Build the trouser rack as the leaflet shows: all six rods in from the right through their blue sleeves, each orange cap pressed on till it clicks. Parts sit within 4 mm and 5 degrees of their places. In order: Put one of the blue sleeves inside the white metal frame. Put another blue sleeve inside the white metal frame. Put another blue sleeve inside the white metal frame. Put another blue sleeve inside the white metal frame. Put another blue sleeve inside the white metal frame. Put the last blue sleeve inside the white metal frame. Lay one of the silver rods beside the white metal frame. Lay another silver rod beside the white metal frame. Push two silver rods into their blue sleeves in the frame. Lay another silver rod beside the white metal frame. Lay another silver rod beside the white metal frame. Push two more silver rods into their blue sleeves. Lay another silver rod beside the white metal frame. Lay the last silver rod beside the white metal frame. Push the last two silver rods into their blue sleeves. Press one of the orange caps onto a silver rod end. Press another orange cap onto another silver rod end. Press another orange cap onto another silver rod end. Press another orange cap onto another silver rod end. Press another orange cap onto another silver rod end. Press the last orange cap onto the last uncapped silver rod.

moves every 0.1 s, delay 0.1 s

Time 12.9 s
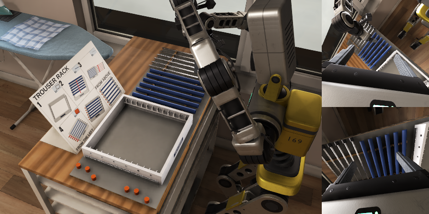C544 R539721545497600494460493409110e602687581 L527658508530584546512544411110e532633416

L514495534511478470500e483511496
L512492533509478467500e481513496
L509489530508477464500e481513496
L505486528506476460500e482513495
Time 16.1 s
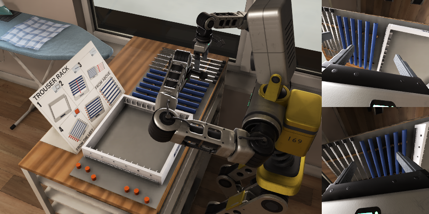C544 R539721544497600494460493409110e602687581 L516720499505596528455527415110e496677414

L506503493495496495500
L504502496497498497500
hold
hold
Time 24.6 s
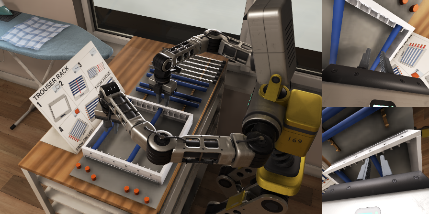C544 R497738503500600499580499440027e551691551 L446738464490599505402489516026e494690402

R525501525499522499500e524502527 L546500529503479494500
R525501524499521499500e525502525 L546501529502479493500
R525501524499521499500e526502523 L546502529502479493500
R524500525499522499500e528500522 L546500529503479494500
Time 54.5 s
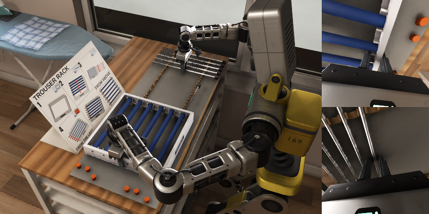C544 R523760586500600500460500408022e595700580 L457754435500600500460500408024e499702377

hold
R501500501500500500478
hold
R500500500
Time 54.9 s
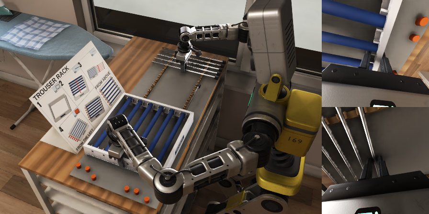C544 R523760586500600500460500408007e595700580 L457754435500600500460500408024e499702377

hold
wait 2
R500487500
R500476499500499500500
R500480495500492500500
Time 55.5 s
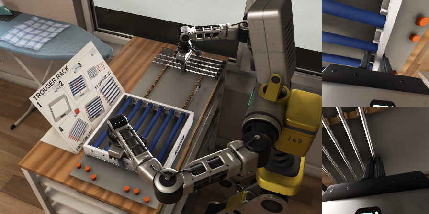C544 R523758586500600500460500408007e595699580 L457754435500600500460500408024e499702377

R502491489500485500500
R503496484500479500500
R503497482500475500500e502496500 Le499500502
R502499481500474499500e501496500
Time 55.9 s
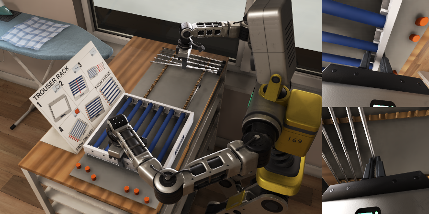C544 R524752581500600500479500402007e596698581 L457754435500600500460500408024e499702377

R502500481499474499500e501498500
R503500481499474500500
R503500481500474500500
R503500481500474500500
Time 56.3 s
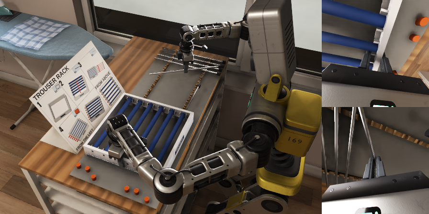C544 R525751572500600500524500403007e597697581 L457754435500600500460500408024e499702377

R503500480500474500500
R503500481499474500500
R503500481499474500500
R503501480500474500500
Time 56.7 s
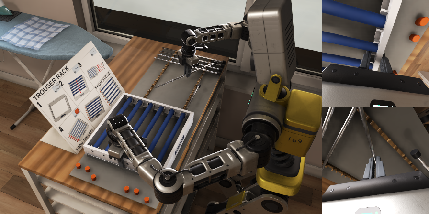C544 R527751564500600500557500418007e597697581 L457754435500600500460500408024e499702377

R503501481500474500500
R503500481500475499500e496497499 Le499500502
R502500481500477500500e495497499
R498500480500484500500e491498498
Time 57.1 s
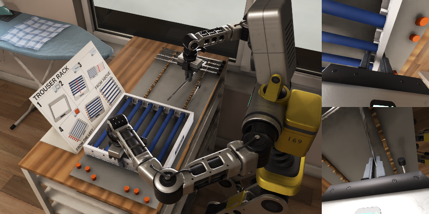C544 R528752555500600500584500446007e595697580 L457754435500600500460500408024e499702377

R494500480500492500500
R495500487
hold
R501500501499500500500
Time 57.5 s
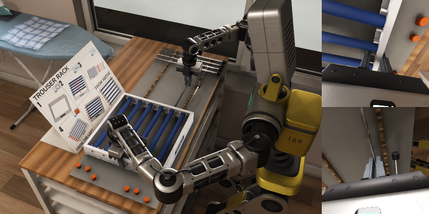C544 R527752548500600501592500460007e591696579 L457754435500600500460500408024e499702377

R501500501
R500500501500500500500
R499500500
R499500498
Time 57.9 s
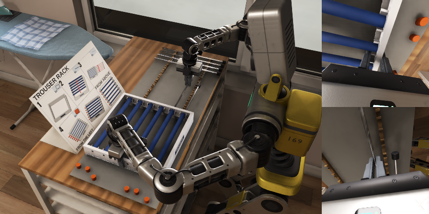C544 R527752548500600500592500460007e591696579 L457754435500600500460500408024e499702377

R499500497
R498500496
R498500496
R498500496
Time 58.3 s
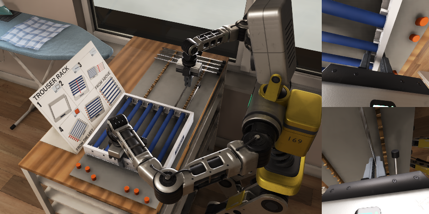C544 R526752546500600500592500460007e590697579 L457754435500600500460500408024e499702377

R498500496
hold
hold
hold
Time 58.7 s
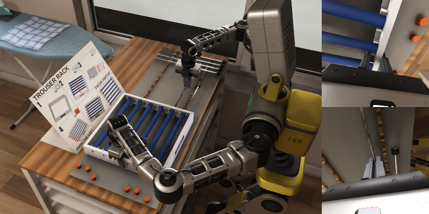C544 R525751545500600500592500460007e589697579 L457754435500600500460500408024e499702377

hold
R497500493
R493500484
R488500472
R484500464
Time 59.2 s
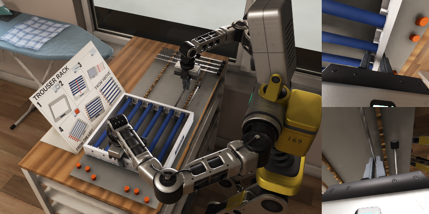C544 R523751540500600500592500460007e586697578 L457754435500600500460500408024e499702377

R481500459e465498483
R480500457e464496480
R481500456
R481500458
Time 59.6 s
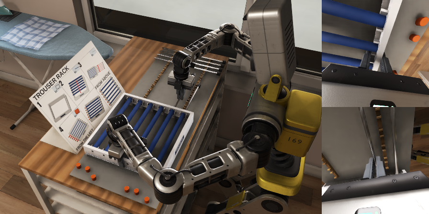C544 R514752519500600501592500460007e567696568 L457754435500600500460500408024e499702377

R484500464
R488500473500500500535
R494500485
hold
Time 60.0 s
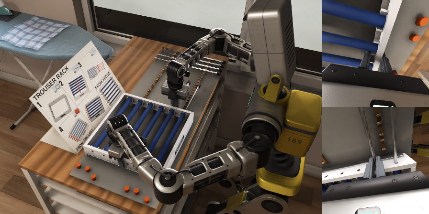C544 R509752507501600501592500460007e559696560 L457754435500600500460500408024e499702377

hold
R500500501
hold
R501500503
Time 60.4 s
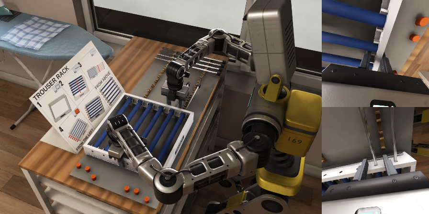C544 R509752507501600501592500460042e558696559 L457754435500600500460500408024e499702377

R506500515
R513500530
R518500541
R521500547e538499528
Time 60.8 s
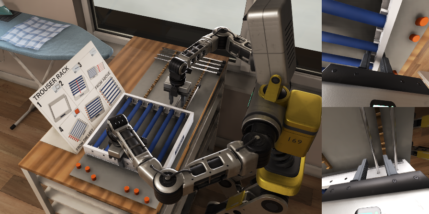C544 R514751518500600501592500460042e566697567 L457754435500600500460500408024e499702377

R522501549e541497525
R522501549e543498523
R522500549500500500500e542502519
R522499549e542500515
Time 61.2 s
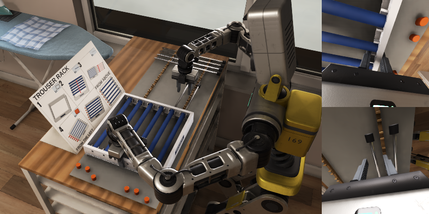C544 R522752537500600500592500460042e580696575 L457754435500600500460500408024e499702377

R523501545
R523501536
R522501518
R519501500
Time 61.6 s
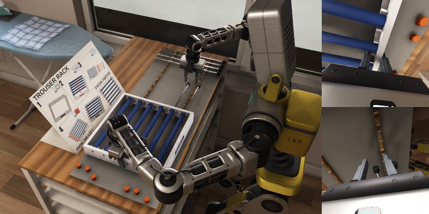C544 R533752555500600500592500460042e600697581 L457754435500600500460500408024e499702377

R507501485
R494501475
R485501465
R481501458e462498490
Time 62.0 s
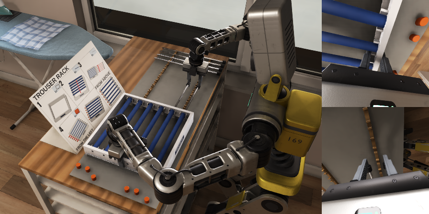C544 R533752547500600501592500460042e598697581 L457754435500600500460500408024e499702377

R479500453e457496487
R478500451
R479500452
R480500455
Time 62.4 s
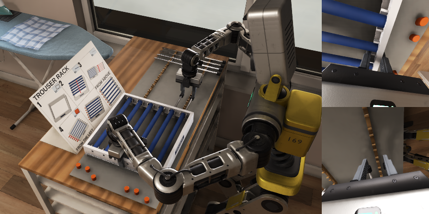C544 R524752526500600501592500460042e580696575 L457754435500600500460500408024e499702377

R484500464
R488500473
R491500479
R492500483
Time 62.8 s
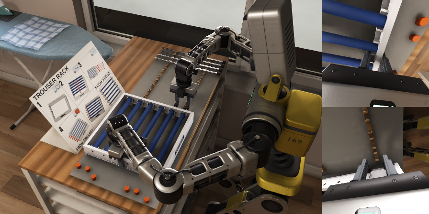C544 R518752511500600501592500460042e565697566 L457754435500600500460500408024e499702377

R495501490
hold
hold
R504488509499501500500e508490506
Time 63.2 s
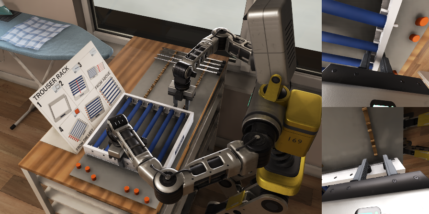C544 R516752507500600501592500460042e562697563 L457754435500600500460500408024e499702377

R507478521499503500500
R508483536500512500500
R507495545500521500500
R507501549500526500500
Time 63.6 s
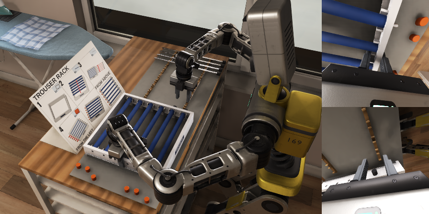C544 R519746519500600500586500449042e568694568 L457754435500600500460500408024e499703377

R506503549500527500480
R505504549500527500500
R505504549500527500500e526500511
R506504549500526500500e524499509
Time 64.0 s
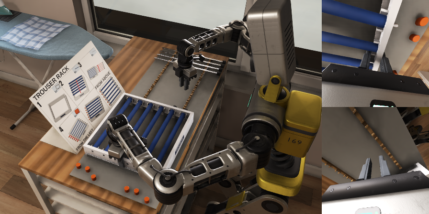C544 R521747540500600500558500419022e582695576 L457754435500600500460500408024e499703377

R506504549501526500500e524501508
R506504549501527500500e521502506
R506504548500527500500e516500504
R505503548500527500500
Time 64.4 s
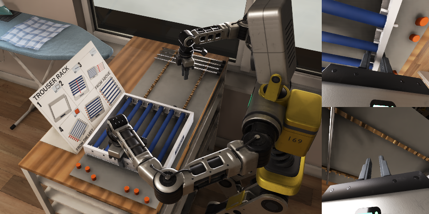C544 R523749561500600500521500402022e592696580 L457754435500600500460500408024e499702377

R505503548500526500500
R506504548501526500500
R506504547501526500500
R505503541500523500500
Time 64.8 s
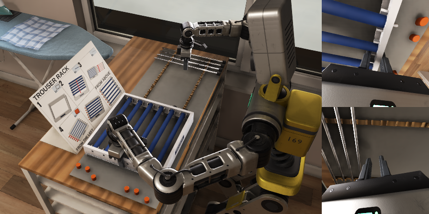C544 R526751585500600500476500403022e598697581 L457754435500600500460500408024e499702377

R504502533500518500500
R502501518501509500500
R500500506501503500500
hold
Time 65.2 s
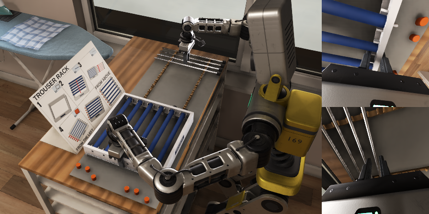C544 R527751594500600500460500408022e598697581 L457754435500600500460500408024e499702377

hold
R500509500
R500518500
R501522500
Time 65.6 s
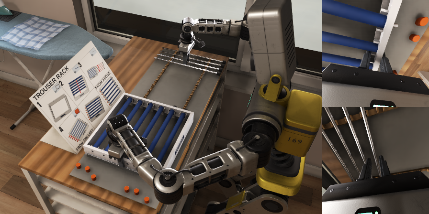C544 R527753594500600500459500409022e598697581 L457754435500600500460500408024e499702377

R500519500
R500511500
hold
hold
